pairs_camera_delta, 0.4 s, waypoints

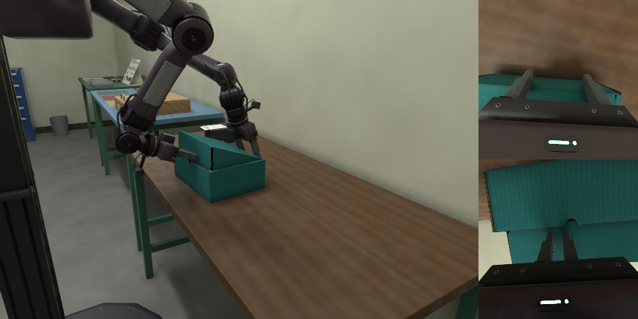R -149 -12 1023, 79 21 58, -52 -28 81, 15. L 36 -24 1142, 29 83 49, 55 27 -79, 85. Base. Camera 446, 0 -94 -33

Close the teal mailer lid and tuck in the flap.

R: position x=+1 y=+2 z=+2 rotation rx=-0.1 ry=+0.1 rz=+0.1 grip=+1 | L: position x=-3 y=-18 z=-8 rotation rx=-0.1 ry=-0.1 rz=+0.1 | base forward=+0 left=+0 turn_left=+0.0
